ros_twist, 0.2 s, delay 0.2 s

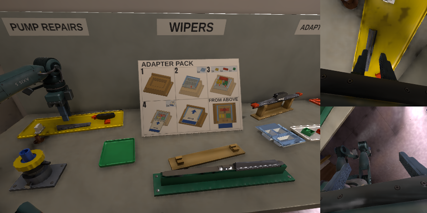R 285 -304 260, 0 0 -100, 0 -100 0, 110. L 408 604 59, 0 0 -100, 78 63 0, 27. Base. Head 24 29. Camera 112 37 384, 80 36 -49, 41 -91 0

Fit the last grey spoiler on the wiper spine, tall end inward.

right_twist: {linear: {x: 0.000, y: 0.000, z: 0.000}, angular: {x: 0.00, y: 0.00, z: 0.00}}
right_gripper: {position: 0.110}
left_twist: {linear: {x: -0.001, y: -0.002, z: -0.087}, angular: {x: 0.00, y: 0.02, z: 0.01}}
left_gripper: {position: 0.027}
cmd_vel: {linear: {x: 0.000, y: 0.000}, angular: {z: 0.00}}
head: {pan: 0.00, tilt: 0.00}
